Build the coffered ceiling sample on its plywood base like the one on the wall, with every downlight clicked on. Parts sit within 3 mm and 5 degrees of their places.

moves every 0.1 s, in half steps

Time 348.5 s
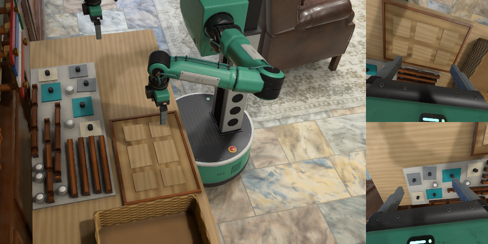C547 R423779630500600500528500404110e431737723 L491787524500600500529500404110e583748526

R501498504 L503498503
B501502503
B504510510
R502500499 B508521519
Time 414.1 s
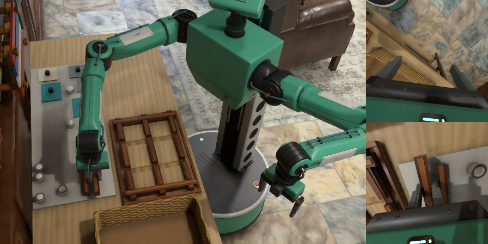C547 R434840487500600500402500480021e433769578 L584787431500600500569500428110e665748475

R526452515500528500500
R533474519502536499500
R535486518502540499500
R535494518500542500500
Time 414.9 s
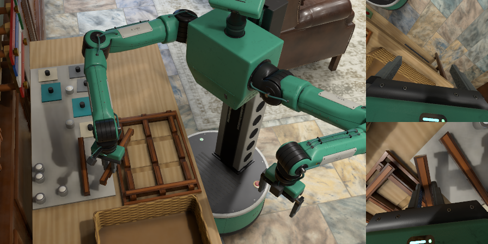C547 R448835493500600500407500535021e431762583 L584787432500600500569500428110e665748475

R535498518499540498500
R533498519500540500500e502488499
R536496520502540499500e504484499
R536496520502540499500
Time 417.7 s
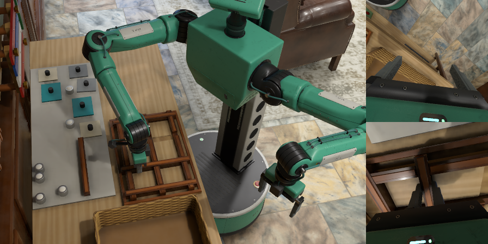C547 R473849505500600500477500597021e432761582 L584787432500600500569500428110e665748475

R501508502
hold
hold
hold
R501504502500500500511
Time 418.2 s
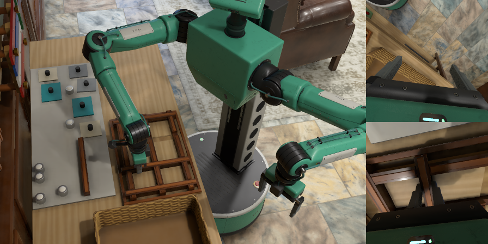C547 R473850505500600500477500597021e432761582 L584787432500600500569500428110e665748475

hold
hold
hold
R499488504
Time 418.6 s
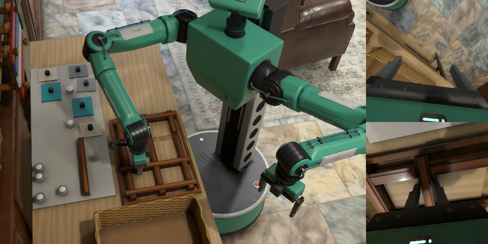C547 R473850505500600501477500597032e432762582 L584787432500600500569500428110e665748475

R499474504e503480501
R499456503
R498442501500496500500
R487440498500488500500
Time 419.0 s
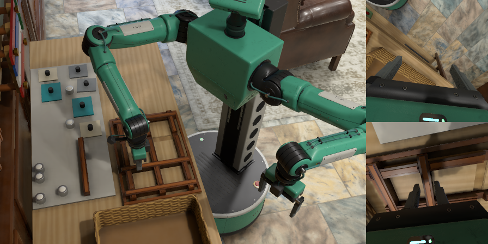C547 R472841505500600500475500597032e432756583 L584787432500600500569500428110e665748475

R473454496500476500500
R462470493500466500500
R458484492500462500500
R458492492500462500500
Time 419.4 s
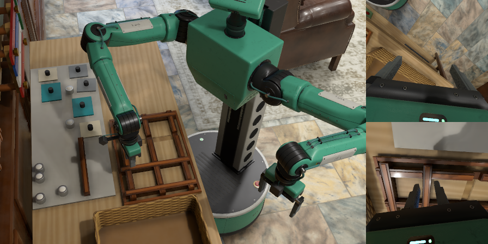C547 R464836503500600501453500588032e431755586 L584787432500600500569500428110e665748475

R460496492498462501500
R460496492498462501500
R458498492500462500500
R457498491500462500500
